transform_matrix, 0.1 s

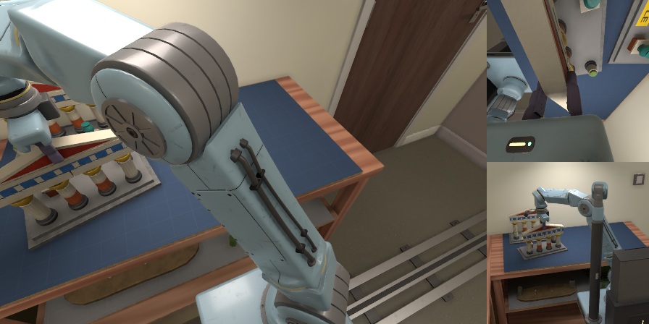R 445 367 189, 0 0 -100, 98 22 0, 29. Base. Camera 12 155 504, 61 -25 -75, -39 -92 0
matrix: -0.216 0.976 0.004 0.445 0.976 0.216 0.004 0.367 0.004 0.005 -1.000 0.189; gripper: 0.029
base: 0.000 0.000 0.000

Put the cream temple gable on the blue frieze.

matrix: -0.216 0.976 -0.004 0.446 0.976 0.216 0.008 0.366 0.009 -0.002 -1.000 0.189; gripper: 0.039
